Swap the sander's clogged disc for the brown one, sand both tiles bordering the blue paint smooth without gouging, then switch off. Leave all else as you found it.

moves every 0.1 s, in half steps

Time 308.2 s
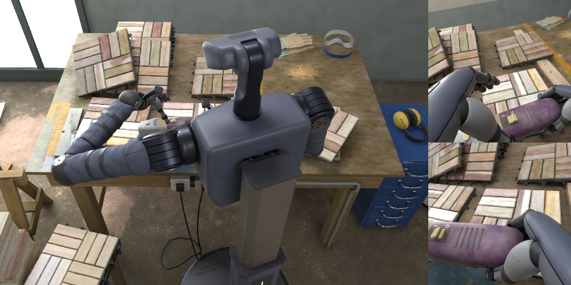C549 R478810539430571491504517599038t512513627i519573625m503558625r488558622l472560609e588789501 L454780536550586508507505400096t515512623i521396625m504394625r488394622l472396602e391748438

L500506500498500514500
L500510502497500522500
L500514504497498530500
L498516504496498534500
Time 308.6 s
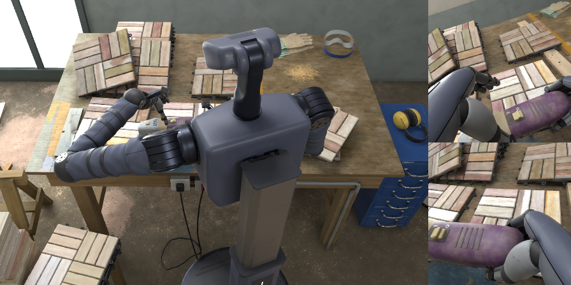C549 R478810539430571491504517599038t512513627i519573625m503558625r488558622l472560609e588789501 L452783537536593506507504400096t515510624i521398625m504396625r488396622l471397603e392749442

L498516504496500536500
L498518504496500536500
L498522504496498534500
L498540504499498528500
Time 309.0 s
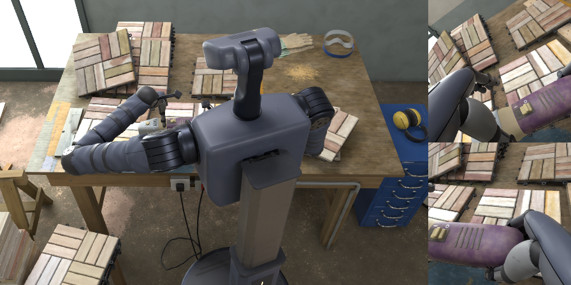C549 R478810539430571491504517599038t512513627i519573625m503558625r488558622l472560609e588789501 L450788538511599503507502400096t515510624i521398625m504396625r488396622l471397603e395751450

L500566502500500518500
Rt505521499m502489495 L502576500
L504568498500500502500
L504560498e509518495
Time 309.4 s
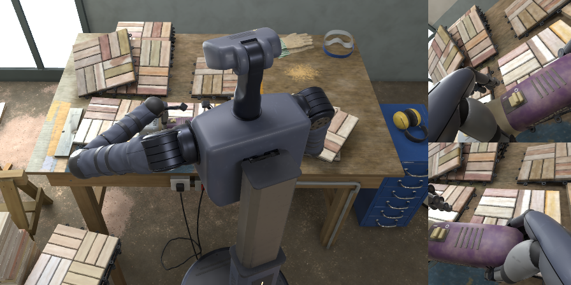C549 R478810539430571491504517599038t512513627i519573625m503558626r488558622l472560609e588789501 L450803539502600502507502400096t515510624i521398626m504396625r488396622l471397603e399757450

L504556498
L502544498
L502528498
L502514498
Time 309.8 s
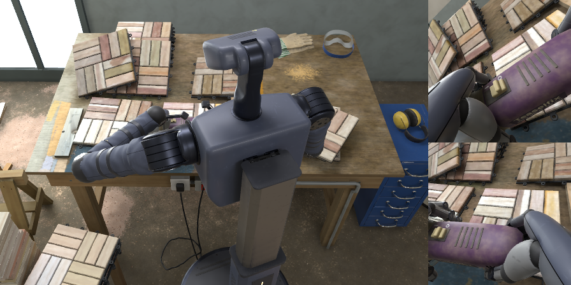C549 R478810539431572491504517599038t512514627i519574625m503559626r488558622l473561609e588789501 L450812539502600503507502400096t515511623i521398626m504396625r488396622l471397603e401760450

hold
hold
Lt500497501i500503500m500505500r500505500l501502501
Li500503500
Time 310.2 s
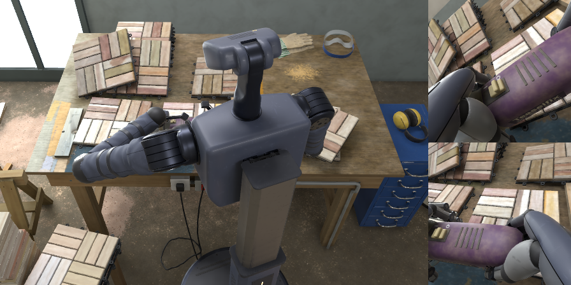C549 R478810539431572491505516599038t512514627i519575625m503559626r488558622l473561609e587789501 L450813539502600503507502400096t515511623i521401626m504399625r488398622l472398604e401761450

Li500502500m500505500
Li500498499m500505500r500505500l500501501
Li500496498m500505500
Lm500505500r500505500l500502501
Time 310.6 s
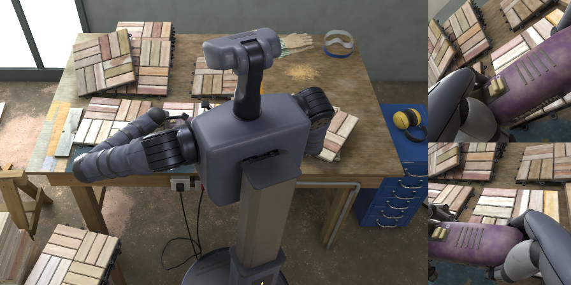C549 R478810539431572491505517598038t512514627i518575625m503560626r488558622l473561609e587789501 L450813539502600503507502400090t514510624i521405627m504405625r488404622l472400605e401761449

Li500491498m500505500r500505500l500501500
Lm500505500r500505500l500499500
Lm500505500r500505500
Lm500505500r500505500
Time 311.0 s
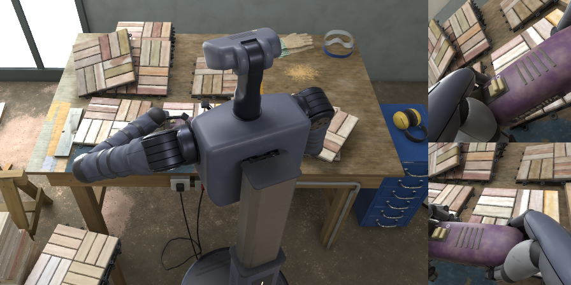C549 R478810539431572491505517598038t512514627i518575625m503560626r488558622l473561609e587789501 L450813539502600503507502400090t514510624i521399626m504411625r488410622l472400605e401761449

Lm500505500r500505500
Lm500505500r500505500l500498499
Lm500505500r500505500l500498499
Lm500505500r500505500l500498499
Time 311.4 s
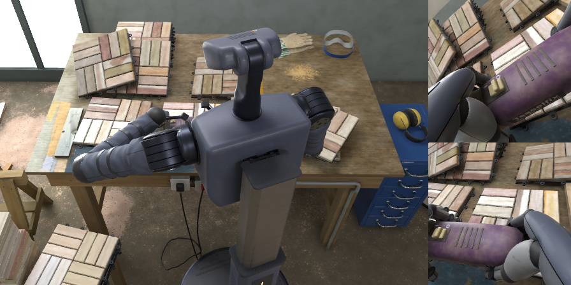C549 R478810539431572491505517598038t512514627i518575625m503560626r488558622l473561609e587789501 L450813539502600503507502400087t514510624i521398626m504417625r488416622l472398604e401761449

Lm500505500r500505500
Lm500505500r500505500
Lm500505500r500505500
Lm500505500r500505500
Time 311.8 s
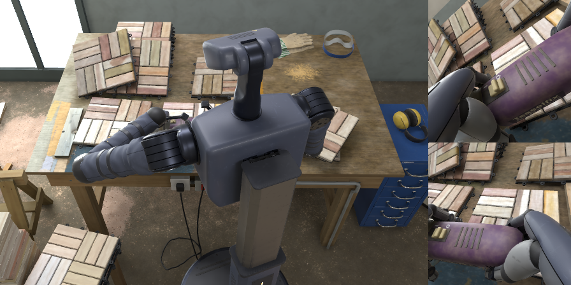C549 R478810539431572491505517598038t512514627i518575625m503560626r488558622l473561609e587789501 L450813539502600503507502400084t514509624i521398626m504423625r488422622l472398603e401761449

Lm500505500r500505500
Lm500505500r499500500
Lm500505500
Lm500505500r500499500
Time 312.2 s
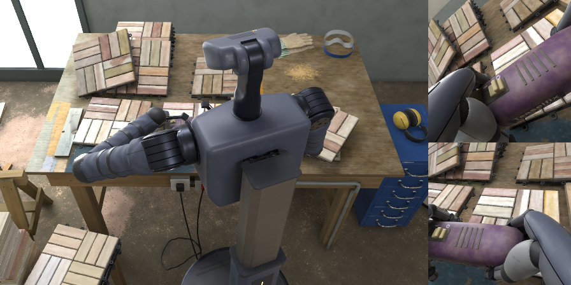C549 R478810539431572491505517598038t512514627i518575625m503560626r488558622l473561609e587789501 L450813539502600503507502400081t514510624i521398626m504429625r487422622l472398603e401761449

Lm500505500
Lt501496501i500499500m500501500r500496500
Lt501490502i500502500m500501499
hold
Lt500494502m500502499
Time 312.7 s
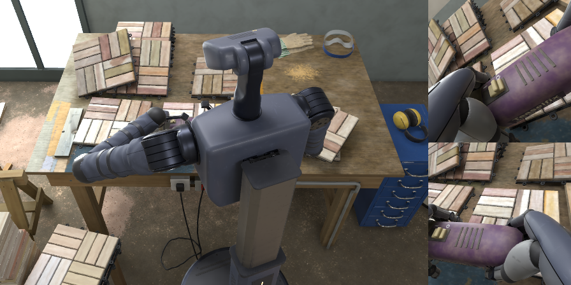C549 R478810539431572491505517598038t512514627i518575625m503560626r488558622l473561609e587789501 L450813539502600503507502400073t515504625i521400626m504430625r487419622l472398603e401761449

Lt499498501m500503499
hold
Lt501495501i500500501m500505498r500501500
Lt501493501i500501501m500506498
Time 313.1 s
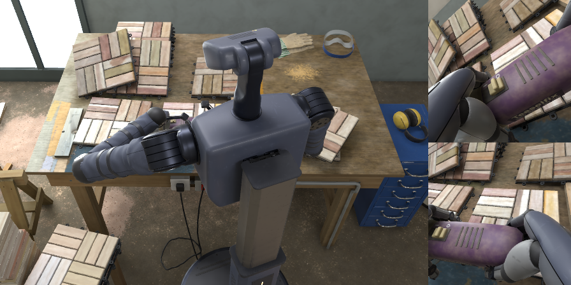C549 R478810539431572491505517598038t512515627i518575625m503560626r488558622l473561609e587789501 L450813539503600503507503400076t514505625i521400626m504428626r487418622l472397603e401761449

Lt501492501i500502501
Li500503501m500506498l500501501
Lt500495501
Lt500495501i500502500
